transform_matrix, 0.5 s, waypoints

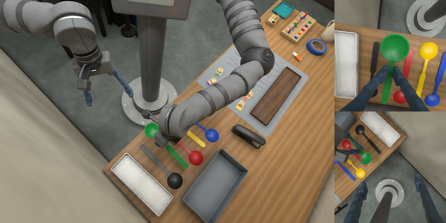R 489 -106 231, 20 16 -97, 27 -96 -10, 124. L 595 91 83, 1 -6 -100, -75 65 -5, 10. Camera 760 47 787, -39 7 -92, -4 99 9
right matrix: 0.942 0.268 0.201 0.489 0.238 -0.958 0.161 -0.106 0.236 -0.104 -0.966 0.231; gripper: 0.124
left matrix: -0.656 -0.754 0.011 0.595 -0.753 0.655 -0.058 0.091 0.037 -0.046 -0.998 0.083; gripper: 0.010

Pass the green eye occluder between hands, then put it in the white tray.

right matrix: 0.693 0.579 0.429 0.510 0.372 -0.797 0.476 -0.062 0.618 -0.170 -0.768 0.235; gripper: 0.084
left matrix: -0.546 -0.810 -0.213 0.585 -0.635 0.567 -0.525 0.089 0.546 -0.152 -0.824 0.189; gripper: 0.000
